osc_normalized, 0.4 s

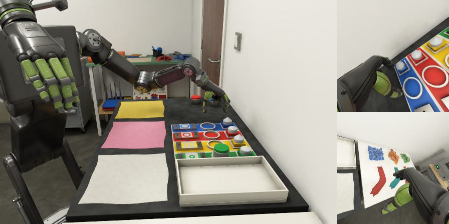R 528 -171 351, 0 0 -100, 100 0 0, 96, tips 15 -12 123, 21 106 124, 4 106 125, -13 107 122, -28 104 102. L 500 521 89, 1 2 -100, -74 -67 -3, 74, tips 15 -2 125, 23 -91 125, 6 -91 125, -10 -40 66, -21 -39 60. Base. Camera 978 -369 494, -60 70 -38, 77 64 -2

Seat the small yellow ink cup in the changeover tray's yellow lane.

[0.000, 0.002, 0.000, 0.000, 0.000, 0.000, -1.00, 0.000, 0.000, 0.000, 0.000, 0.000, 0.000, 0.000, 0.000, 0.000, 0.000, 0.000, 0.000, 0.000, 0.000, 0.000, -0.218, 0.319, 0.001, 0.000, 0.000, 0.000, -0.54, 0.000, 0.000, 0.000, 0.000, 0.000, 0.000, 0.000, 0.000, 0.000, 0.000, 0.000, 0.000, 0.000, 0.000, 0.000, 0.000, 0.000, 0.000]
